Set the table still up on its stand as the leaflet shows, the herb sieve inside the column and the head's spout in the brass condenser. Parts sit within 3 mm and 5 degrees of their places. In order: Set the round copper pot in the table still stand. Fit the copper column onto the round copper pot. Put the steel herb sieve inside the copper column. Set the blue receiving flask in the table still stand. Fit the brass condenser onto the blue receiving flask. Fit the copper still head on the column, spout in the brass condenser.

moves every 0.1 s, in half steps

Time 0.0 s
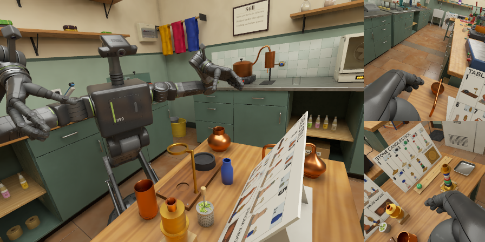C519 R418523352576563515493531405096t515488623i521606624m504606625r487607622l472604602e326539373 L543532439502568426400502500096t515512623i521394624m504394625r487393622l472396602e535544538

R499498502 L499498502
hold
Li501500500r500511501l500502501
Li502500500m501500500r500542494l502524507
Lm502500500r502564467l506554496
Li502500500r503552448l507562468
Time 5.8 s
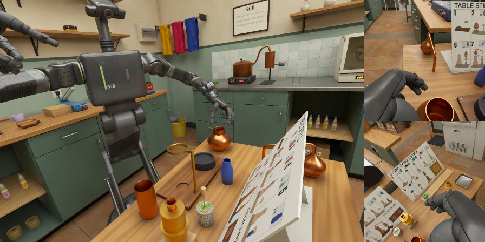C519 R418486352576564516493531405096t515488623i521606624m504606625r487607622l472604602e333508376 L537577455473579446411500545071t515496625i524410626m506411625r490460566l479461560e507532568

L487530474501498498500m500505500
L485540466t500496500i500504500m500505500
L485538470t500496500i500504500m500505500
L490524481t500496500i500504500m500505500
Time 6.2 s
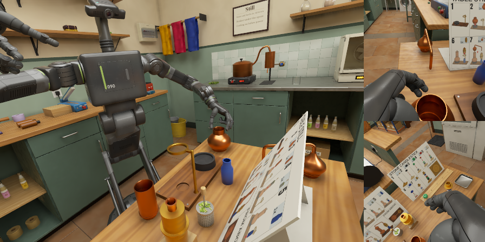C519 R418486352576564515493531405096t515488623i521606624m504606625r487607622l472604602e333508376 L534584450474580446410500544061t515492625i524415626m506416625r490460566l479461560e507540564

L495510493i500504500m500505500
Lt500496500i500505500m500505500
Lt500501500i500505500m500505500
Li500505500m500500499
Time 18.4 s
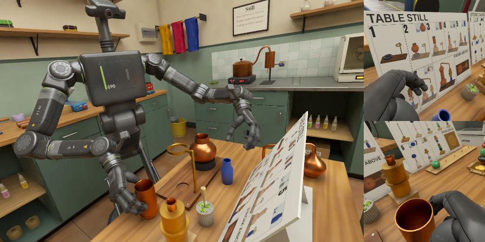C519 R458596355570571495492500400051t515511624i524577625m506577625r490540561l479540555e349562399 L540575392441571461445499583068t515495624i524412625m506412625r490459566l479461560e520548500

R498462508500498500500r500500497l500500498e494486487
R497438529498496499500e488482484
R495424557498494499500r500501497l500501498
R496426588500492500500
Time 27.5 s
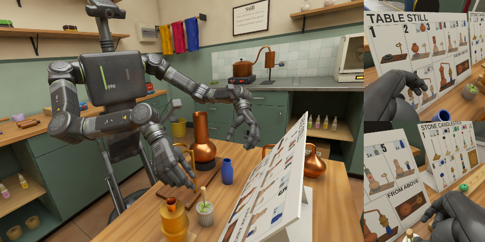C519 R495575345557582495492500400015t515526624i515568626m506543574r490540566l478539559e393545391 L540575392441571461445499583068t515495624i524412625m506412625r490459566l479461560e520548501

R523530500500498500500t500506499i500494499m500500498r500500498l501500499
R531542499t500504500i500495500m500501500r499500500l501500500
R528538500t500503500i500495500m500500501
R518526501t500502501i500496501m500500501r500500501l500500501
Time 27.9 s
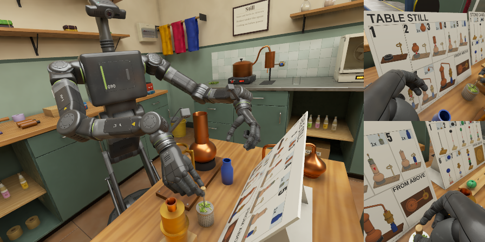C519 R501583345557582496493500400008t515530624i516563626m506544574r490540566l479539559e398545394 L540575392441571461445499583068t515495624i524412625m506412625r490459566l479461560e520548501

Rt500503501i500495500
Rt500503500i500494500
Rt500505500i501493500
Rt500502499i500498499
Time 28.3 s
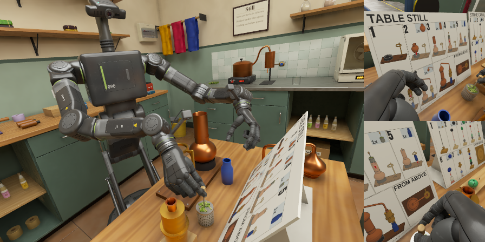C519 R502583345557582496493500400003t515532625i516558627m506544574r490540566l479539560e399545395 L540574392441571461445499583068t515495624i524412625m506412625r490459566l479461560e520548501

Rt500506498i501494497m500500499r500500499l500500499
Rt501510497i502491496m500500497r500500497l500500497
Rl501500497
Rm500500497r500500497
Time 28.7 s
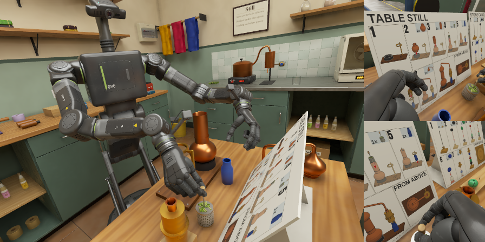C519 R502583345557582496493500400002t515534624i517558625m506544572r490540563l479539557e399545395 L540575392441571461445499583068t515495624i524412625m506412625r490459566l479461560e520548501

Rm500500497r500500497l501501498
Rm500500497l501500498
R498480499m500500497r500500497l500500498
R498452499500498500500m500500497r500500497l500500498
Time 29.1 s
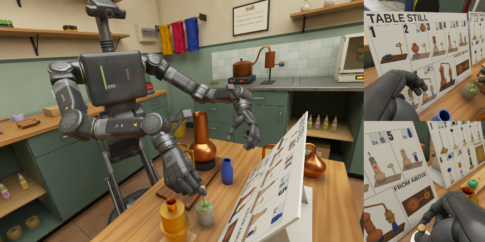C519 R502582345557582496493500400002t515534624i517558625m506544568r490540560l479540555e400545395 L540575392441571461445499583068t515495624i524412625m506412625r490459566l479461560e520548501

R501418503500492500500e495472476
R503394511500486500500m500500497r500501497l500501498e494462471
R510382522500482500500e500456472
R518380536500478500500m500500497l500501498e510454478
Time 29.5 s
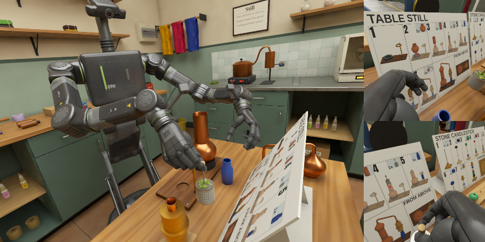C519 R503562347557582501502500400002t515534624i517558625m506544565r490541557l479541552e398539390 L540574392441571461445499583068t515495624i524412625m506412625r490459566l479461560e520548501

R524388553502478501500e520456486
R532394569502476501500m500501498r499501499l500501499e526458494
R532402581502478501500e530462501
R529408586500476500500e530464504
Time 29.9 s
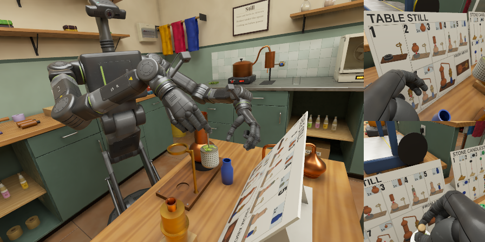C519 R510543361556582510517501401002t515534624i517558625m506545563r490542556l478542551e403531389 L540575392441571461445499583068t515495624i524412625m506412625r490459566l479461560e520549501

R520408590501476498500t502508497r500502499e526466503
R505404586501478498500e519464499
R493406588502478501500
R484412592502478501500
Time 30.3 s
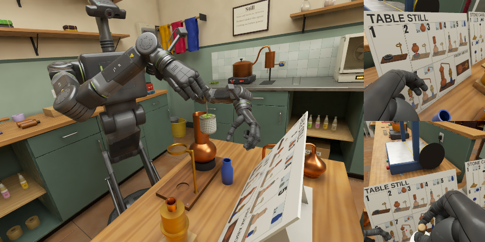C519 R511525379554582519532501405003t516534624i517558625m506545563r490543556l478542551e407524389 L540574392441571461445499583068t515495624i524412625m506412625r490459566l479461560e520548501

R481428600502476501500
R484446611500476500500
R488464616500478500500e514480504
R494484614502480501500e510472499
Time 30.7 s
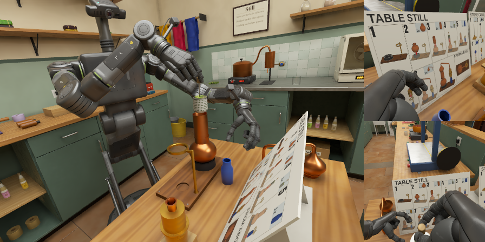C519 R509516400550582527545501411003t516534624i517558625m506545563r490543556l478542551e410521390 L540575392441571461445499583068t515495624i524412625m506412625r490459566l479461560e520548500

R495504589502484501500e501474494
R497520561502486501500e498490496
R496522530e495502497
R497514510e497504498
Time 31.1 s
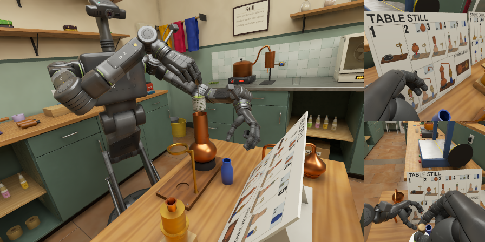C519 R509519411547583531552502415003t516534624i517558625m506545563r490543556l478542551e409518389 L540575392441571461445499583068t515495624i524412625m506412625r490459566l479461560e520548500

hold
hold
hold
hold
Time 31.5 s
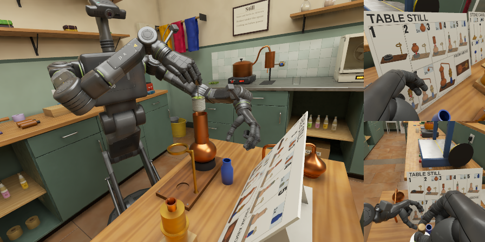C519 R509520411547582531552502415003t516534624i517558625m506545563r490543556l478542551e409518388 L540574392441571461445499583068t515495624i524412625m506412625r490459566l479461560e520548500

hold
hold
R495496501
hold
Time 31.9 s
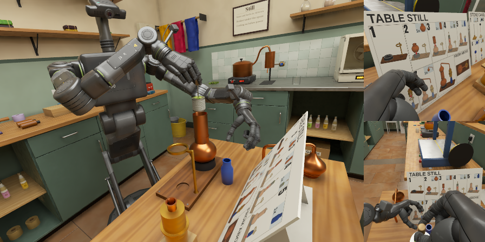C519 R509520411547582531552502415003t516534624i517558625m506545563r490543556l478542551e409518388 L540575392441571461445499583068t515495624i524412625m506412625r490459566l479461560e520548500

hold
hold
R499504502495500497500
R498510503490500497500
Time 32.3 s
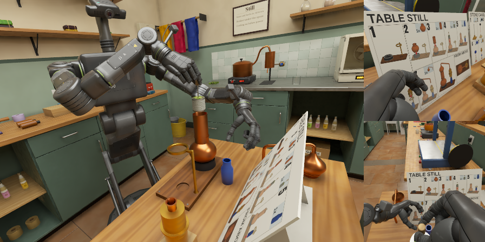C519 R509520411548583529552500415003t516534624i517558625m506545563r490543556l478542551e409518388 L540575392441571461445499583068t515495624i524412625m506412625r490459566l479461560e520548500

R498518503490500497500
R496520502
R496520500
R496518500
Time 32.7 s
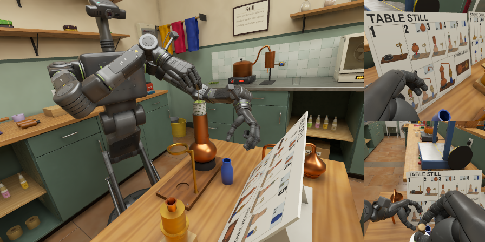C519 R509524411549583527552497415003t516534624i517558625m506545563r490543556l478542551e408521388 L540575392441571461445499583068t515495624i524412625m506412625r490459566l479461560e520548500

hold
hold
hold
R496502500
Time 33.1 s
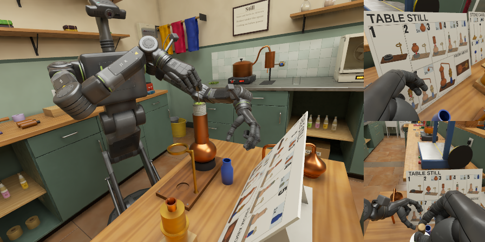C519 R509525411549583527552497415003t516534624i517558625m506545563r490543556l478542551e408522388 L540574392441571461445499583068t515495624i524412625m506412625r490459566l479461560e520548500

R497508498
R497522498
R496536500
R496548500
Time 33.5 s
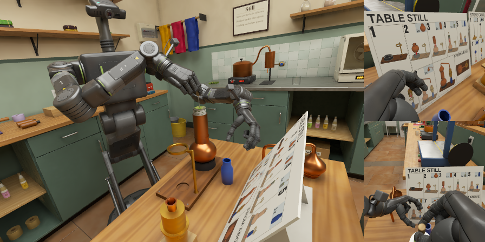C519 R508531411549583527552497415003t516534624i517558625m506545563r490543556l478542551e407525389 L540575392441571461445499583068t515495624i524412625m506412625r490459566l479461560e520548500

R497550501
R497550501e487524502
R496550502
R496546500
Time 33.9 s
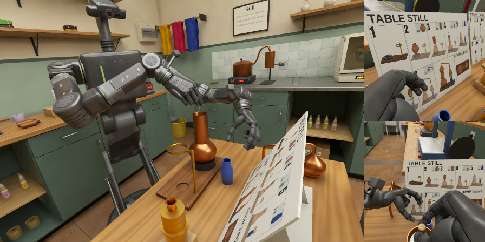C519 R509541411549583527552497415003t516534624i517558625m506545563r490543556l478542551e404530389 L540574392441571461445499583068t515495624i524412625m506412625r490459566l479461560e520548500

R496542500
R497524501
hold
hold
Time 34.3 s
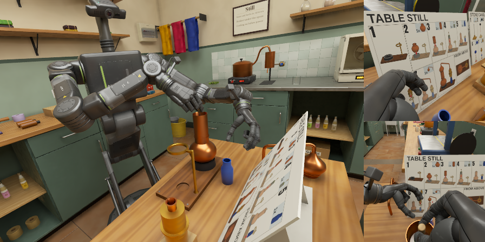C519 R509546411549583527552497415003t516534624i517558625m506545563r490543556l478542551e403533390 L540575392441571461445499583068t515495624i524412625m506412625r490459566l479461560e520548500

hold
Rt501506499i501493498
R496498500498498499500t500502500i500498500
Rt500499500i500501500
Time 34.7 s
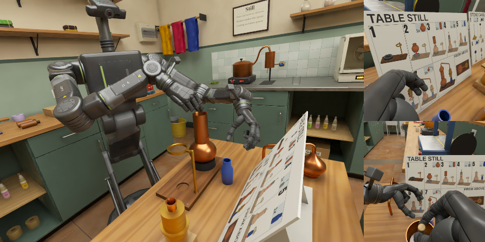C519 R508546411549583527553496415004t516533624i517558626m506545563r490543556l478542551e403533390 L540575392441571461445499583068t515495624i524412625m506412625r490459566l479461560e520548500

Ri500501500
R497498501t500498499i500502499
Rt500498500i500502500
Rt500495500i499507500m500500502r500499501l500499501
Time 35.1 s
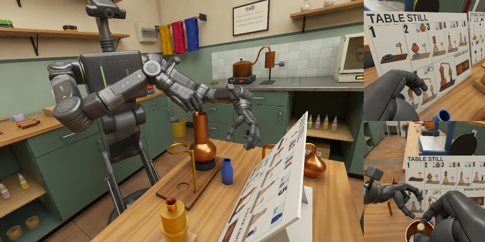C519 R508546411549583527553496415007t516531624i517561626m506545563r490543556l478542551e402533390 L540575392441571461445499583068t515495624i524412625m506412625r490459566l479461560e520548500

R496494500i499506500r500499502l500500503 L497500501t500497500i500503500m500503500
R485476494502504501500t500498501m500499507r500498506l501498505 L496518500498500499500t500495500i500505500m500505500
R471458483503508499500t499499501m500499504r500499504l500499503 L496540500t500495500i500505500
R452458463502518497500t499500500m500499507r500497504l501498504 L491562499t500496500i500502500m500502500
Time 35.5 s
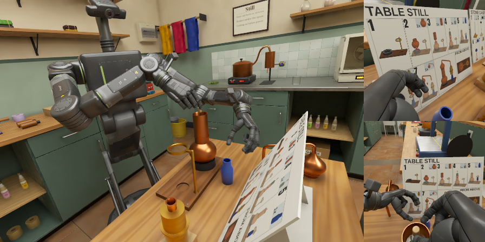C519 R505541409550583526550497413013t516527625i516566625m506544568r490541561l478540555e402532389 L539580392441571461445500583059t515490624i524417625m506416625r490459566l479461560e519550500

R437478441501528494500i499500500m500500505r500499505l501499504e455502474 L490568497t500489499i499506500m500505499r500500498l500499498
R430504422501536491500m500500505l501499503e439516474 L485558494t500498500i500502500m500501500r500501500l500500499
R428524412501538491500e432526481 L483538490t500501500i500500501l500500501
R430538409501540491500l500500501e430534489 L486516492498500499500i500498500r500500501l500500501
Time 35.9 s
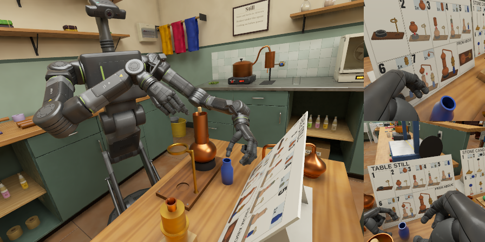C519 R493542393559580513528495404012t515528624i515567625m507544574r490540565l479539559e391535384 L537590390441571461445500583054t515487624i524418626m506418625r490460566l479461559e515554498

R434542411501540491500r500500501e434534494
R434548411501542491500e435534497 L497498501
R434546411501542491500e440532500
R435546409501542491500e442530504
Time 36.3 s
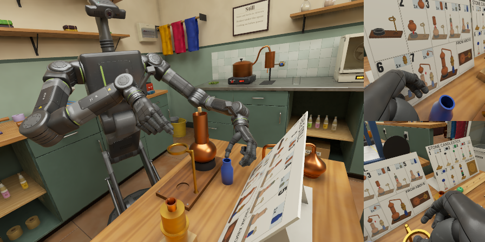C519 R481551375565576497501495400012t515528624i515567625m507544574r490540566l479539560e378541383 L537591390441571460445501583056t515489624i523418625m506418625r490460566l478461560e514554498

R435546409502542489500e446528506
R435546409502542489500e450524506
R433546408501542491500e456522509
R435544409501540491500e463518508
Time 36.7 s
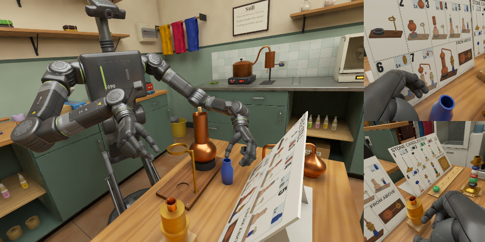C519 R468560357566572479473497404012t515528624i515567625m507544574r490540566l479539560e368546384 L537590390441571461445501583056t515489624i523418625m506418625r490460566l478461560e514554498

R437542410501540491500e469516510
R439542414501540491500e474514508
R444536421500536493500e482512508
R454526439500528493500e488508505
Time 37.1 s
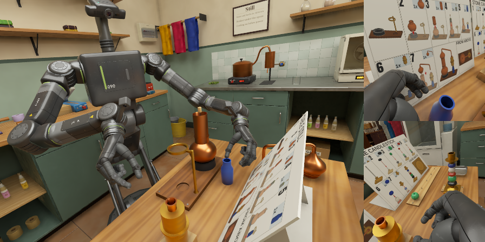C519 R457568340563568463450499413012t515528624i515567625m507544574r490540566l479539560e362549386 L537590390441571461445501583056t515489624i523418625m506418625r490460566l478461560e514554498

R467518458500520496500
R481506477499512497500
R492502491
hold
hold
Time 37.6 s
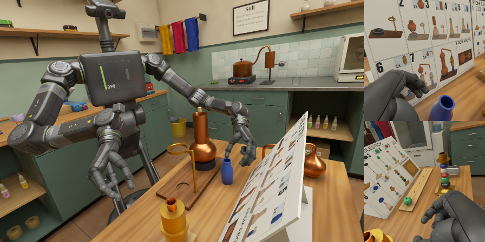C519 R454570335561567458444500417013t515528624i515567625m507544574r490540566l479539560e361549387 L537590390441571461445501583056t515489624i523418625m506418625r490460566l478461560e514554498

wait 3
R499498502
hold
R499498502
hold
hold
L490508497502500501500t500498500
L481520489t500494500i500503500m500503500r500500499
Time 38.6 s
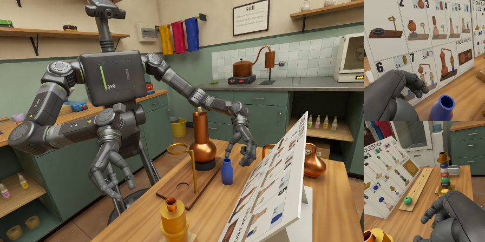C519 R454570335561567458444500417013t515528624i515567625m507544574r490540566l479539560e362550387 L536591390441571461445500583056t515488624i523418625m506418625r490460566l478461560e514554498

L471532483t500497500i500502500m500502500r501500500
L467536481t500497500r501500500
L469534482t500493499i500504500m500504499r500500499l501500499
L472526484t500496500i500505500m500505500r499500500l501500500
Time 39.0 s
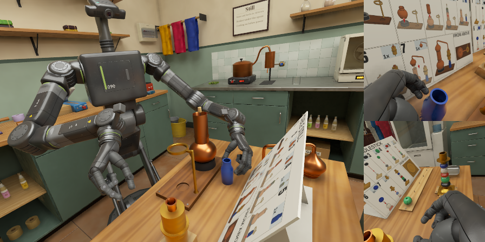C519 R454570335561567459444500417013t515528624i515567625m507544574r490540566l479539560e362550387 L531598386441571461445500583048t515483624i523421625m506420625r491460566l479461559e511557495

L483514490t500496500m500505500
L493504496500500500500t500503500i500505500m500504500l500500501
Lt500503500i500505500m500505500
Li500501500m500505500
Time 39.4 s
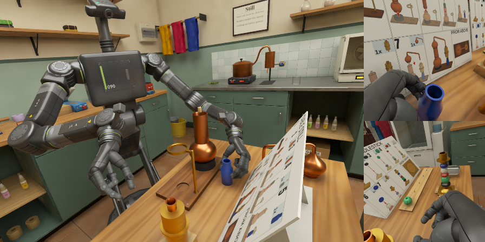C519 R454570335561567459444500417013t515528624i515567625m507544574r490540566l479539560e362550387 L529600385441571461445500583041t515483624i523426625m506427625r490460566l479461560e510558493

Li500498500m500504500
Lm500505500
Lt500494500i500503500m500501500l500500499
Lt501488499i500507499m500503499r500500497l500500497
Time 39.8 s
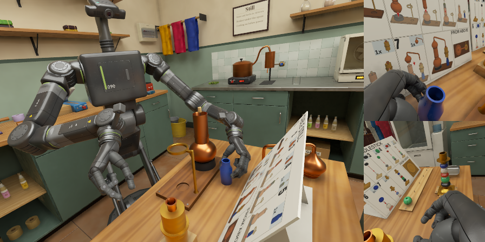C519 R454570335561567459444500417013t515528624i515567625m507544574r490540566l479539560e362550387 L529600385441571461445500583041t515484624i523425625m506430626r490460566l479461560e510558493

Lt501483498i500509499m500505498
Lt500486498r500500497l501500497
Lt500485497i499508498m500509497r500500497l501499498
L497482501l501499498
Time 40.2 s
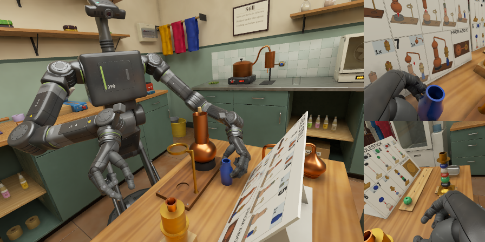C519 R454570335561567459444500417013t515528624i515567625m507544574r490540566l479539560e362550387 L529600385441571461445500583037t515481624i524428625m506429625r490460562l479460556e510558493

L497456501r500500497l500499498
L495422501i499507499r500499497l500500498
L490396501
L482380499t502485498r500499497l500499498
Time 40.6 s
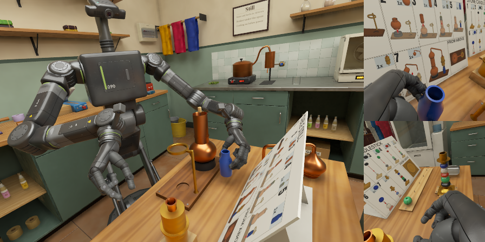C519 R454570335561567459444500417013t515528624i515567625m507544574r490540566l479539560e362550387 L528588385441571461445500583037t515481624i524429625m506430625r490459559l478460554e513555496

L475376499
L466376499499494502500
L460378502499482502500t502485497r500499499l500499498
L450380506500472500500
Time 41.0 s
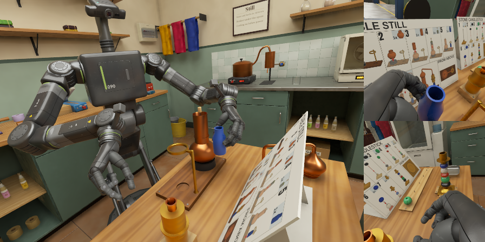C519 R454570335561567458444500417013t515528624i515567625m507544574r490540566l479539560e361550387 L523565384443571458441500581037t515482625i523429625m506430625r490459557l478458552e518550499

L442384508500464500500
L435386513500460500500t501485497r500499499
L424394519499458502500
L415410532499458502500
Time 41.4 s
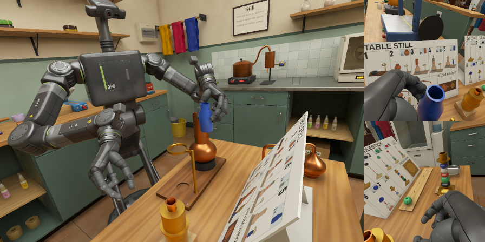C519 R454570335561567458444500417013t515528624i515567625m507544574r490540566l479539560e362550387 L511543386456571445422500563037t516482624i523429625m506430625r490457556l478458551e519549497

L403432543500458500500e485504461
L399468555500458500500e475516463
L397508563500458500500e462534469
L407552561501460503500e447552481
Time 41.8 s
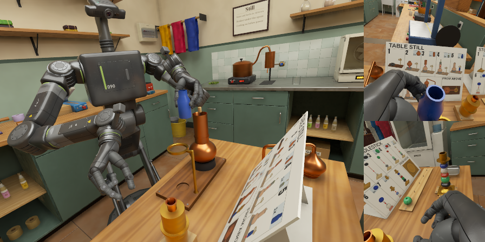C519 R454570335561567459444500417013t515528624i515567625m507544574r490540566l479539560e362550387 L494536396473570434408501538037t516482624i523429625m506430625r490457556l478458551e514552491

L419580552502460501500e439560494
L433600540502460501500e431562504
L444614530502458501500e428562509
L456620516502458501500e429556510
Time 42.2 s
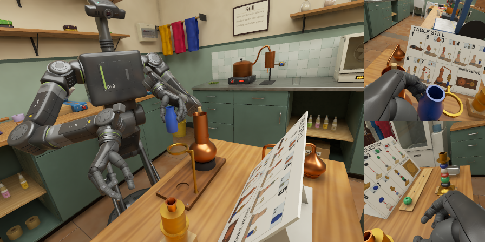C519 R454570335561567459444500417013t515528624i515567625m507544574r490540566l479539560e362549387 L481553404491570429401500512037t516482624i523429625m506430625r490457556l478458551e502564491

L465622505502458501500e429550507
L476620489500460500500e429540498
L487618474500460500500e429532487
L498610455501458498500e428522468
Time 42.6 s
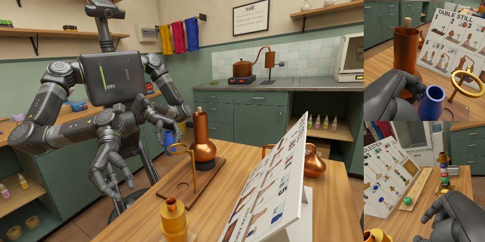C519 R454570335561567459444500417013t515528624i515567625m507544574r490540566l479539560e362550387 L477577402511570430401500484037t516482624i523429625m506430625r490457556l478458551e488572491

L512594435500458500500e431508444
L524570423500464500500
L533544420500470500500
L532522428502480501500
